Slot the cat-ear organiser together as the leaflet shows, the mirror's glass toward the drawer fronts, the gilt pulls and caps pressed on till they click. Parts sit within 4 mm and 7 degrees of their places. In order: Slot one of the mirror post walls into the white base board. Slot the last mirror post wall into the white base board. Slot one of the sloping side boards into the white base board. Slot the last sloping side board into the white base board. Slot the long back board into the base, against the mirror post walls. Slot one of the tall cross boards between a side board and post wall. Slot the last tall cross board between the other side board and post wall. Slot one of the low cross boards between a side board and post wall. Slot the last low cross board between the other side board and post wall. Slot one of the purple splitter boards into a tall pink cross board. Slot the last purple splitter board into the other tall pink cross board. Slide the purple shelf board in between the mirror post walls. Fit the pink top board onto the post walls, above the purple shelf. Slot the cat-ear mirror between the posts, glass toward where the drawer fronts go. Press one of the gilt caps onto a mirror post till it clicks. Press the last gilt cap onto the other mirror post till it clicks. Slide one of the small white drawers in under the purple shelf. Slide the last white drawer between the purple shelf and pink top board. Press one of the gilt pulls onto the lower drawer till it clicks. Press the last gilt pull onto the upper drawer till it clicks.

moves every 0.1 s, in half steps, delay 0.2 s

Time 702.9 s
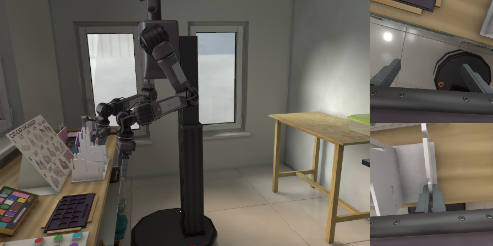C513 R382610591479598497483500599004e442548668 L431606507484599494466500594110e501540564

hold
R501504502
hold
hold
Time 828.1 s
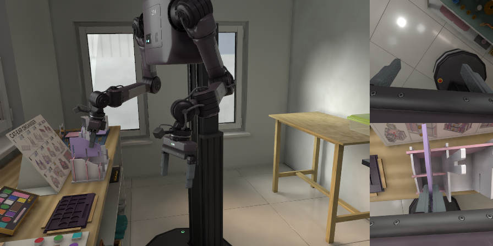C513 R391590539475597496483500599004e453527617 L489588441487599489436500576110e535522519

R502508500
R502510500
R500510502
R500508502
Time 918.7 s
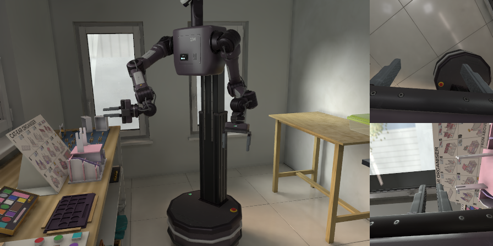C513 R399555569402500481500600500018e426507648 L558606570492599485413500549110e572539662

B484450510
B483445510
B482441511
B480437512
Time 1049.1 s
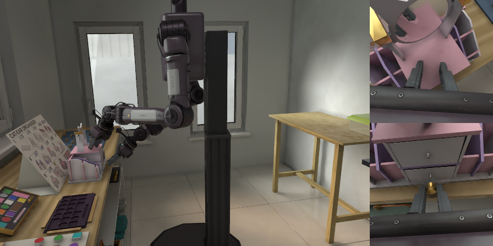C513 R401619563425564486481500598018e512544609 L386596558445580525541500591029e492548496

R490498498
R491498500
R491500500
R493500499
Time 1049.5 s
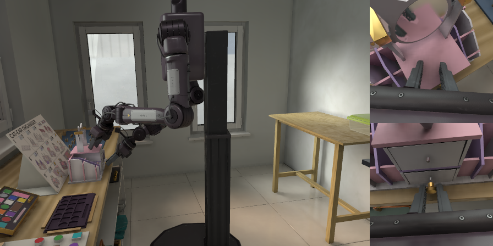C513 R399619563424564486481500598018e511545609 L386596558445580525541500591029e492548496

R495500498
R496500500
R496500500
R496500500
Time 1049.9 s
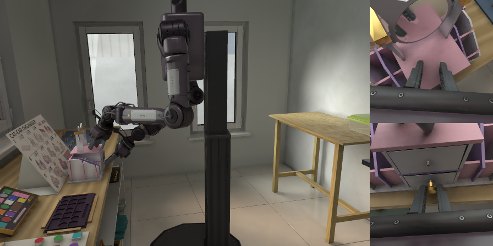C513 R398619562424564486481500598018e510545609 L386596558445580525541500591029e492548496

R493500499
R493500499
hold
hold
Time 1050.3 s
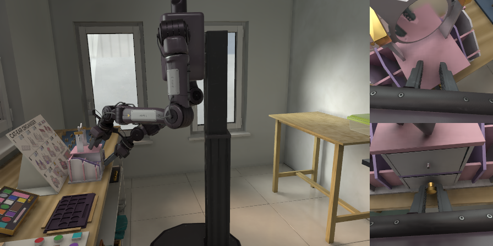C513 R397619562425564486481500598018e509545608 L386596558445580525541500591029e492548496

hold
R493500499
R488500499e486504507
R486498498e482506513
R483498497e481506512
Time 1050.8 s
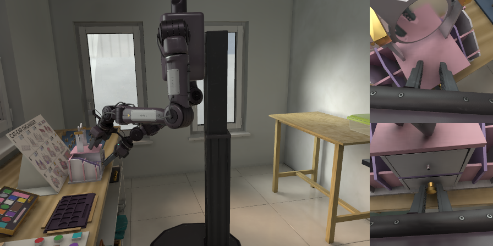C513 R396619562425565486481499598018e508545609 L386596558445580525541500591029e492548496

R481498498
hold
R481498498
hold
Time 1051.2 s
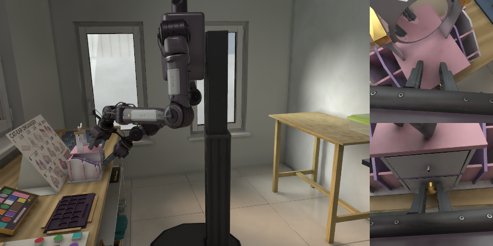C513 R396619562425565486481499598018e506546610 L386596558444579525541500591029e492548496

hold
R488500499
R496500500500500500512
R497500499
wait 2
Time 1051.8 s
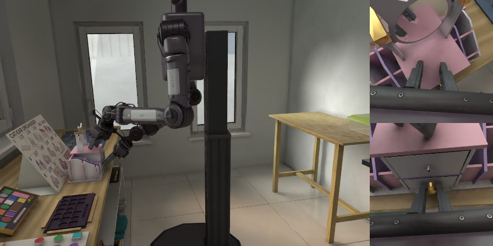C513 R396619562426565486481499598018e506546611 L386596558445580525541500591029e492548496

hold
hold
hold
hold
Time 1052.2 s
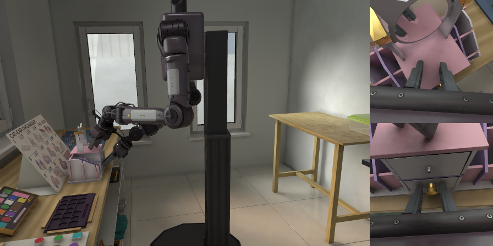C513 R396619562425565486481499598030e506546610 L386596558445580525541500591029e492548496

R513494504 L506490495499500498500
R526486507 L513458489500500500500
R533476508 L520428477502498504500
R537470506 L528420457501496506500
R532472506 L512424436502490508500
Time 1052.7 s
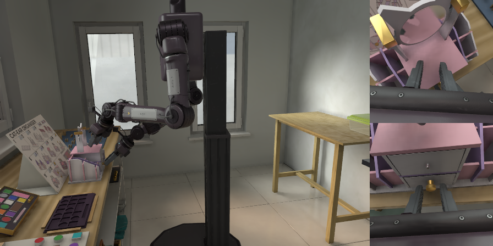C513 R400616563426565486481500598030e511545612 L388588555444579525540500592029e496547493

R522478504 L489430420502486513500
R508488503 L475434414503484514500
R501496502 L474436412502482513500
L475436414502482513500
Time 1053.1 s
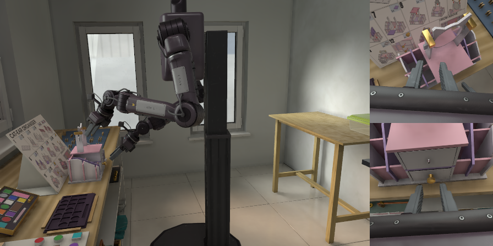C513 R405612564425565486481499598030e516543614 L387572538436574520531501595029e504545490

L478434415503484514500
L479434414503484514500
L479436414503482514500
L477436413503482514500
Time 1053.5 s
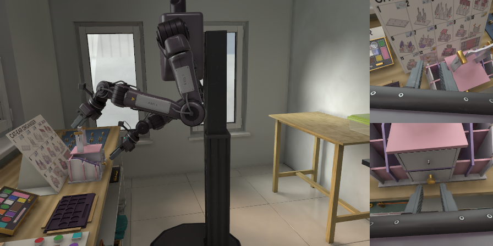C513 R405612564425565486481499598030e516543614 L382558519427567513519502598029e507545494

L479438410502482513500
L498456407503480505500
L522480406504480498500
L552516425504484489500
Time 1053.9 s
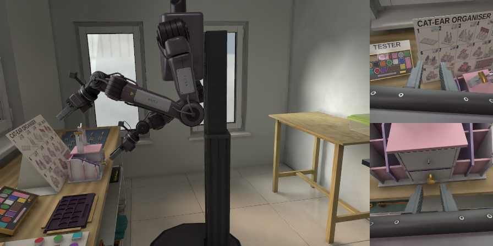C513 R404612564425565486481499598030e516543614 L378546499420560504505500600029e502547502

L572550448501488479500
L580570464501492475500
L581576475503494474500
L582578481502496472500
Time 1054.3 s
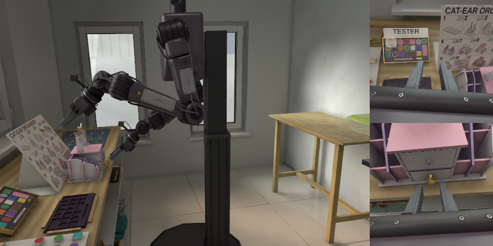C513 R405612564425565486481499598030e516543614 L392555486429570497495499600029e506547508

L582578481502496472500e530492516
L584578480502494472500e531490513
L584576480502494472500e534488505
L584576480503494474500
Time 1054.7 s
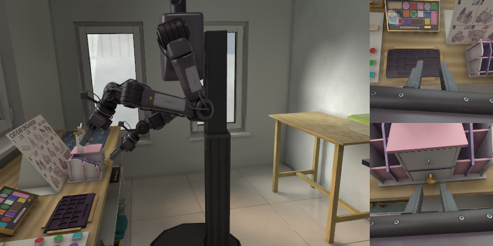C513 R405612564425565486481499598030e516543614 L408570481442581497491498600029e512545511

L584576480503494474500
L584574480502496472500
L581574479502496472500
L580572480503494474500
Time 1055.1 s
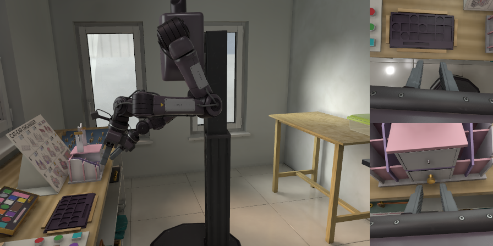C513 R405612564425565486481499598030e516543614 L428589476462593496487499599029e522541512

L576566482502494477500
L563552487502496481500
L545536491502498486500
L522518496
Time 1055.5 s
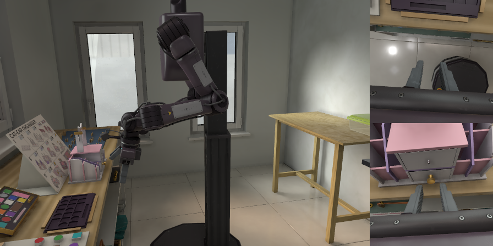C513 R405612564425565486481499598030e516543614 L444603472479598497483499598029e528538510

R501500502 L507504501
L502498504499500498500
L501498502
hold
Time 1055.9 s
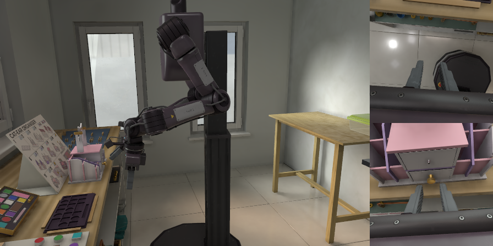C513 R405612564425565486481499598030e516543614 L447606471483598497482500598029e528538509

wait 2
L502498504
R504498503 L502496504
hold
R504500503
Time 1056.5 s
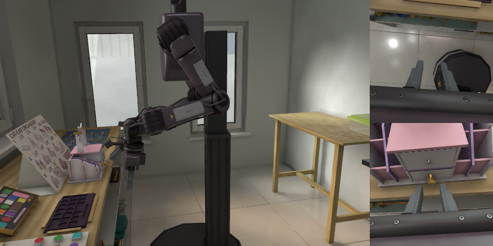C513 R405612564425565486481499598030e516543614 L447606471483599497482500598029e528538509

hold
hold
R500478504
R499460512504496500503
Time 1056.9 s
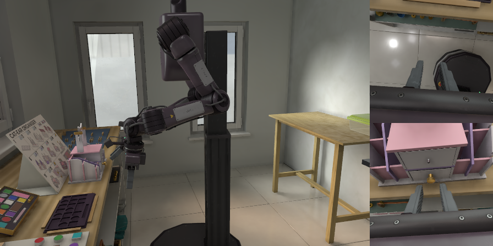C513 R405612564425565486481499598030e517543614 L447606471483599497482500598029e528538509

R492468533513482500500
R481486556525470501500
R471496577534462501500 L502498504
R468500588538456501500
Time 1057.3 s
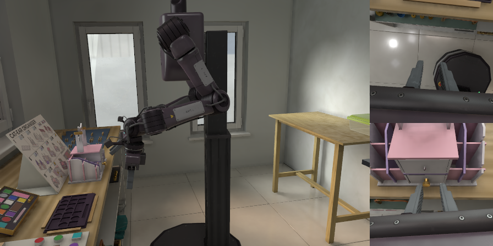C513 R403606570427567484469489595033e516544622 L447606471483599497482500598029e528538509

R469502589538454501500
R469502589538454501500
R470500591540456500500
R470500591540456500500
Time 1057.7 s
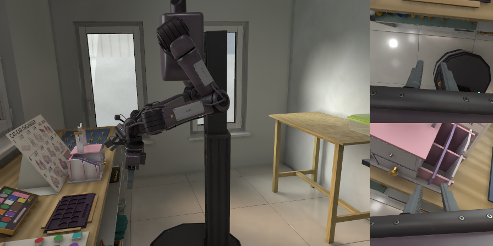C513 R396606590433572481440464572033e509543643 L447606471483599497482500598029e528538509

R470502591540454500500
R470502591540454500500
R470502591539454498500
R470502591538454499500
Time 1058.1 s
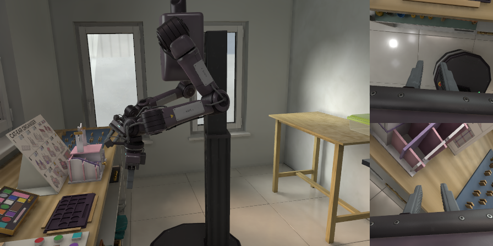C513 R389607610439577482422447533033e499537659 L447606471483599497482500598029e528538509

R470500591538454501500
R471500590540454500500
R471500590540456500500
R470500591540456500500
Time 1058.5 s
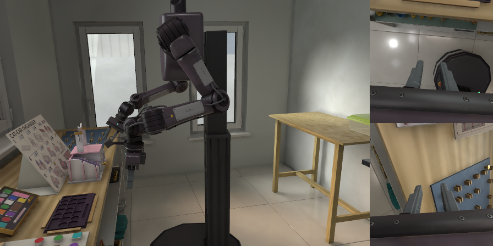C513 R382607630445583486418444487033e488530670 L447606472483599497482500598029e528538509

R469500589540454500500
R468498592540454500500
R468498592540454500500
R470498591540454500500
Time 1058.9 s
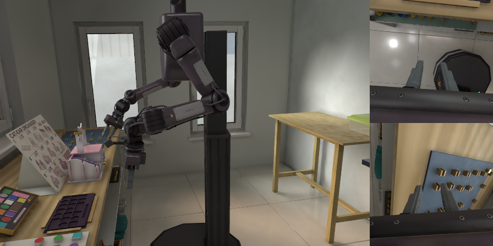C513 R374608650449586494431455444033e479522677 L447606472483599497482500598029e528538509

R470498591540454500500
R469498589538456501500
R467498590538456501500
R471498584538458501500
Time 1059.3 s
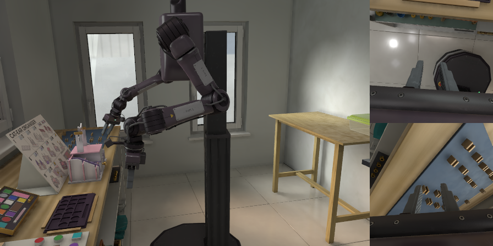C513 R367608671450586502456476413033e471517679 L447606472483599497482500598029e528538509

R476496568531466500500
R484496548522476500500
R491496522512486501500
hold
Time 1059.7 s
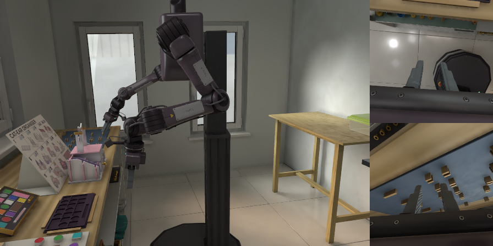C513 R361608686448585509481498402033e465514679 L447606472483599497482500598029e528538509

hold
R504498498
hold
hold
hold
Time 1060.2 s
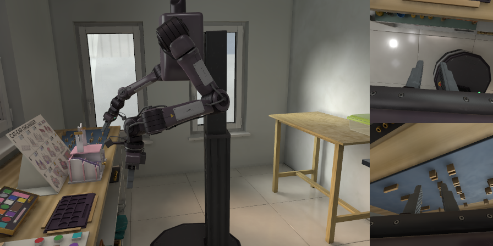C513 R361608687448585509483500401033e464514679 L447606472483599497482500598029e528538509

R502496495
hold
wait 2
B502500504
B507500517
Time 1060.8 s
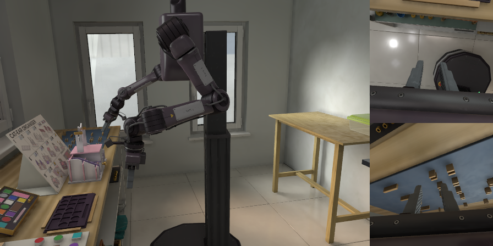C513 R361608687448585509483500402033e464514679 L447606472483599497482500598029e528538509

B515500533
B522501548
B527501559
B529501565
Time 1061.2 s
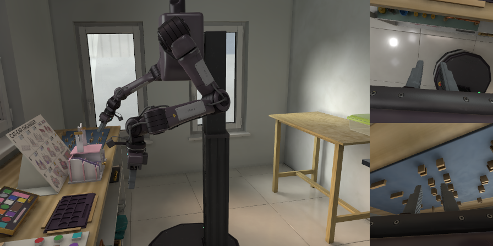C513 R349607677447585505490499401033e448514674 L450605468483598496476500597029e527538511

B529501565
B527501559
B522501548
B515500534
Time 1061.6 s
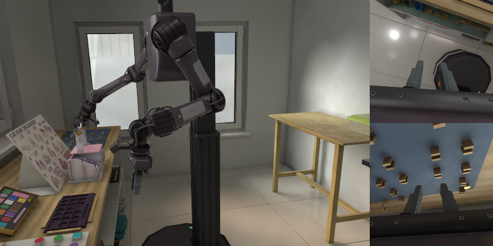C513 R316608642448585495509500400033e416514660 L456606457485599493457500590029e525538515

B507500517
hold
hold
hold
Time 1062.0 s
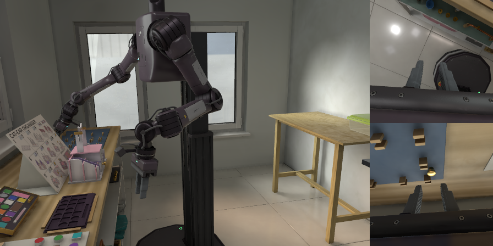C513 R305608625448585491517500402033e406513654 L460606453485599492450500586029e524538517

hold
hold
hold
hold
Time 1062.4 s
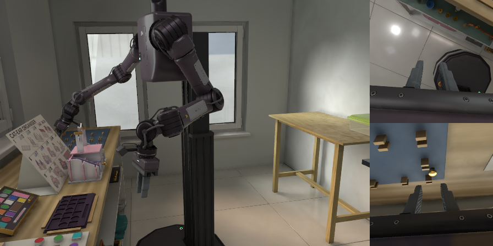C513 R306608626448585491517500402033e406514654 L460606453485598491450500586029e524538516

hold
hold
R502512498
R502526498
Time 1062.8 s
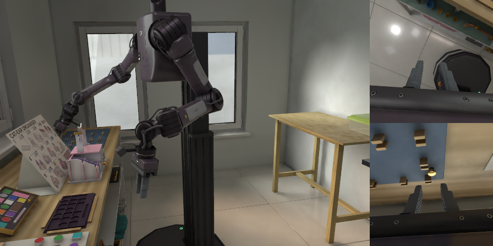C513 R306608626448585491517500402033e406514654 L460605453485599491450500587029e524538516

R502526496
R502520498
R504514498
R502508500
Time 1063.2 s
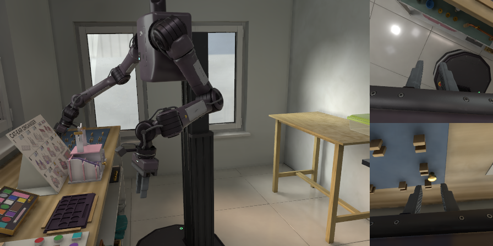C513 R305613626448585490517500402033e405516651 L460606453485599491450500587029e524538516

R502504500
hold
hold
hold
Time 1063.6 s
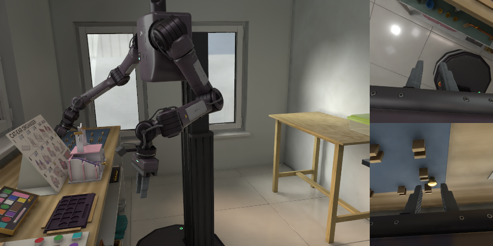C513 R306615626448585491517500402033e405517650 L460606453485599491450500587029e524538516

R496508496
R489518493
R487520493
R490516497
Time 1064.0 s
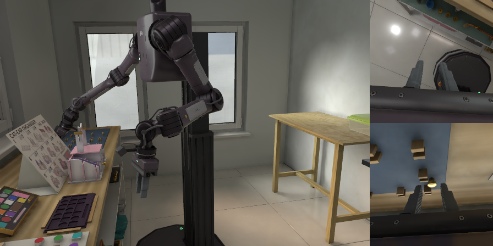C513 R304617625448585490517500402033e403518647 L460606453485599491450500587029e524538516

R492516497
R492514497
R496506498
hold
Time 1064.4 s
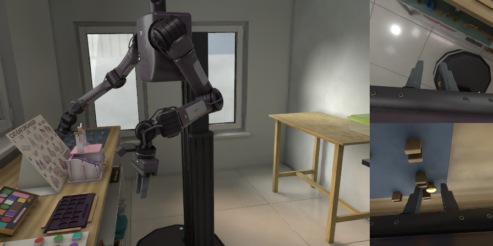C513 R301622624448585490517499402033e400520640 L460606453485599491450500587029e524538516

hold
R502498500500500500467
hold
hold
hold
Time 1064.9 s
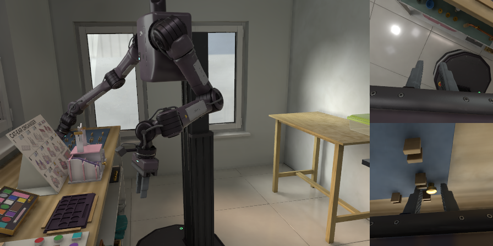C513 R301622625448585490517500402033e400520639 L460606453485599491450500587029e524538516

hold
hold
hold
hold
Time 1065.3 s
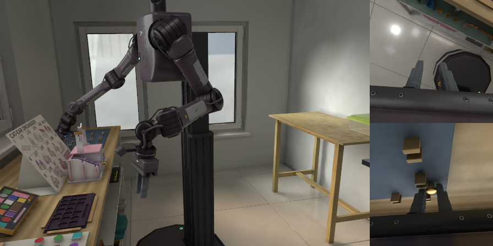C513 R301622624448585490517500402018e400520639 L460606453485599491450500587029e524538516

R504488500
R504472500
R502460502
R502458500
R504466500
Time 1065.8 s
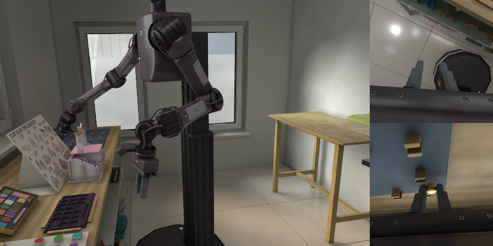C513 R301617624448585491517500402018e401518644 L460606453485599491450500587029e524538516

R502482498
hold
hold
hold
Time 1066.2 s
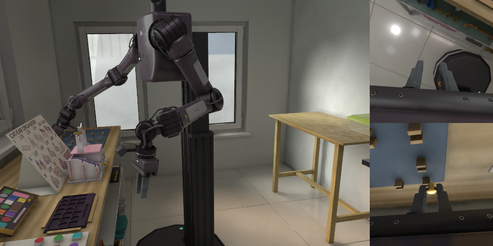C513 R301613624448585490517499402018e402517647 L460606453485599491450500587029e524538516

R502484500
R504472500
R504468500
R502470500
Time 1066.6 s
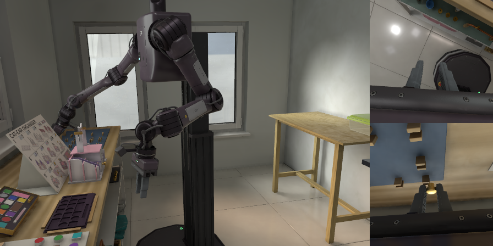C513 R301610624448585491517500402018e402516649 L460606453485599491450500587029e524538516

R502482498
hold
hold
hold
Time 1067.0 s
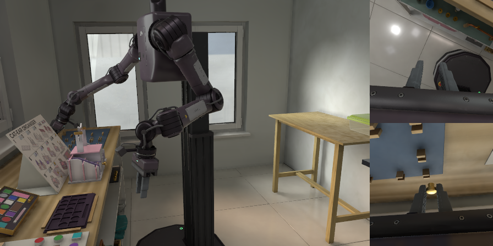C513 R301607624448585490517500402018e403514651 L460606453485599491450500587029e524538516

B500500499
R504496500 B498502493
B493505480
B488509465
B485513452
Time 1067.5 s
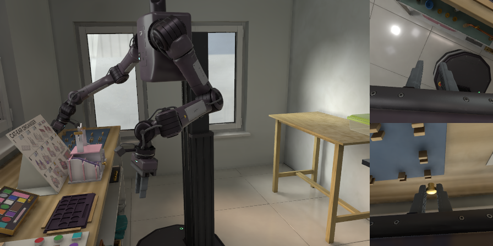C513 R304607629448585492515500401018e407514653 L458606453485599492452500588029e524538515

B482516442
B479518435
B478519431
B478520428
